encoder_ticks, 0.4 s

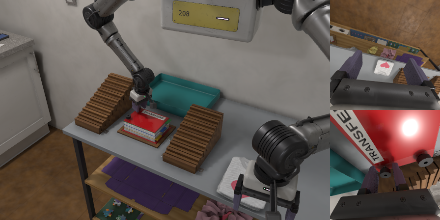R joints -37 53 -58 107 -11 -61 10, -79 -337 91, -8 -22 -97, 93 -36 0, 34. L joints 51 45 -56 95 63 -95 41, 536 290 387, 0 0 -100, 0 -100 0, 94. Torso joints 652. Base. Camera 1016 275 943, -75 -33 -57, -40 92 0
1632,2650,1383,3267,1928,1358,2158,34,2623,2558,1408,3127,2770,962,2510,94,652,0,0,2048

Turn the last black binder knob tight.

1601,2694,1397,3233,1867,1581,2224,34,2623,2558,1408,3127,2770,962,2509,94,652,0,0,2048
